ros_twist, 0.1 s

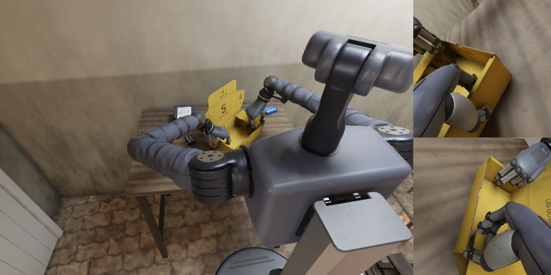R 602 -89 75, 9 -12 -99, -41 90 -15, 18, tips 26 21 125, 23 59 124, 5 50 111, -10 41 57, -21 41 52. L 515 109 35, 2 0 -100, -13 99 0, 9, tips 16 -35 122, 21 -61 124, 6 -58 122, -10 -43 55, -22 -42 51. Base. Camera -278 274 873, 72 -9 -69, -16 -99 -4

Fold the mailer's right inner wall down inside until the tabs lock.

right_twist: {linear: {x: 0.004, y: -0.006, z: 0.002}, angular: {x: 0.50, y: 0.23, z: -0.04}}
right_gripper: {position: 0.001}
right_thumb: {thumb_x: 0.000, thumb_y: 0.000, thumb_z: 0.000}
right_index: {index_x: 0.000, index_y: 0.000, index_z: 0.000}
right_middle: {middle_x: 0.000, middle_y: 0.000, middle_z: 0.000}
right_ring: {ring_x: 0.000, ring_y: 0.000, ring_z: 0.000}
right_little: {little_x: 0.000, little_y: 0.000, little_z: 0.000}
left_twist: {linear: {x: 0.000, y: 0.000, z: 0.000}, angular: {x: 0.00, y: 0.00, z: 0.00}}
left_gripper: {position: 0.000}
left_thumb: {thumb_x: 0.000, thumb_y: 0.000, thumb_z: 0.000}
left_index: {index_x: 0.002, index_y: 0.011, index_z: -0.009}
left_middle: {middle_x: 0.000, middle_y: 0.000, middle_z: 0.000}
left_ring: {ring_x: 0.000, ring_y: 0.000, ring_z: 0.000}
left_little: {little_x: 0.000, little_y: 0.000, little_z: 0.000}
cmd_vel: {linear: {x: 0.000, y: 0.000}, angular: {z: 0.00}}
